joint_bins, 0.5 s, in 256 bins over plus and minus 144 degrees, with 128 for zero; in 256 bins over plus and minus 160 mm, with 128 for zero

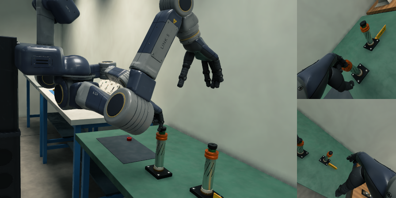R joints 80 95 -27 84 85 -116 3, 373 -461 462, 0 0 -100, 100 0 0, 96, tips 15 -12 123, 21 106 124, 4 106 125, -13 107 122, -28 104 102. L joints -1 96 -90 91 61 -79 76, 450 -134 216, 0 0 -100, -94 34 0, 33, tips 15 -13 124, 18 -78 125, 6 -43 75, -10 -40 66, -21 -39 60. Torso joints 578. Base. Camera -160 -1034 549, 53 83 -19, 85 -53 8

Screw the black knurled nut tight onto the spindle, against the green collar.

128 128 128 128 128 128 127 255 128 128 128 128 128 128 128 128 128 128 128 128 128 128 128 129 128 127 125 128 128 128 85 128 128 128 126 126 128 128 128 128 128 128 128 128 128 128 128 128 128 128
